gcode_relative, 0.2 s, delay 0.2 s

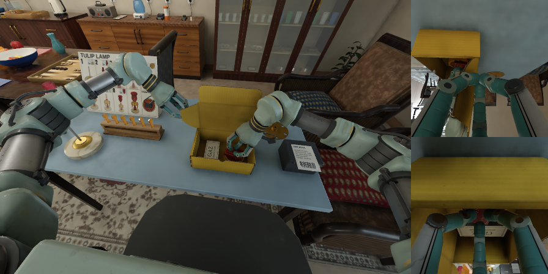R 498 -44 51, 1 35 -94, -87 46 16, 13, tips 0 -14 145, 12 8 146, -13 8 147. L 567 173 154, 5 -64 -77, 84 44 -32, 0, tips 0 7 146, 7 -4 147, -7 -4 147. Base. Head 9 47. Camera 103 14 544, 67 11 -74, 16 -99 0

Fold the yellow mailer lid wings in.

T1 G91 G1 X0.0 Y0.0 Z0.0 A0.0 B0.0 C0.0 S20.3
T1 M100 (thumb) 0.0 -1.2 0.3
T1 M100 (index) 1.0 -0.1 0.2
T2 G91 G1 X-12.6 Y-11.2 Z-0.1
T2 M100 (middle) 1.0 -0.1 -0.2
